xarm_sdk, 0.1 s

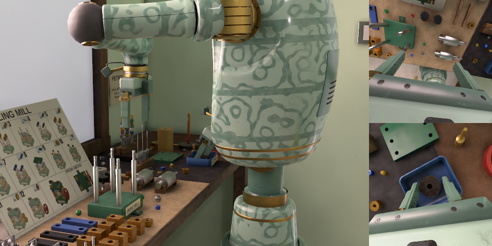R 294 -292 27, 49 -10 -87, -18 -98 1, 53. L 346 118 220, 1 1 -100, 2 -100 -1, 110. Base. Camera -320 1424 491, 36 -91 -19, -93 -37 1
right.set_servo_cartesian([293.6, -292.4, 27.4, 179.5, -29.9, -10.2])
right.set_gripper_position(409)
left.set_servo_cartesian([345.7, 117.9, 220.4, -179.5, -0.4, 1.0])
left.set_gripper_position(850)
base.move(0.0, 0.0, 0.0)

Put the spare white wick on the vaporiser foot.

right.set_servo_cartesian([293.9, -292.4, 35.1, 179.6, -29.9, -10.2])
right.set_gripper_position(463)
left.set_servo_cartesian([345.7, 117.8, 220.4, -179.5, -0.4, 1.0])
base.move(0.0, 0.1, 0.0)
